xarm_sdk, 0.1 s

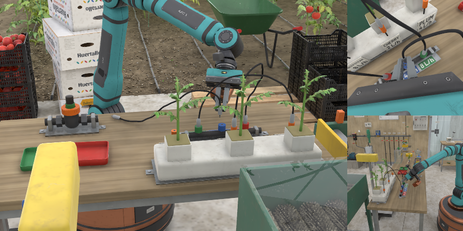R 638 506 101, 70 -10 -71, -14 -99 0, 11. Camera 1975 479 705, -90 -8 -43, -9 100 -1
arm.set_servo_cartesian([637.7, 506.1, 100.9, -180.0, -44.8, -8.0])
arm.set_gripper_position(84)

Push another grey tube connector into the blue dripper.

arm.set_servo_cartesian([636.2, 512.6, 88.0, -180.3, -45.1, -7.7])
arm.set_gripper_position(0)
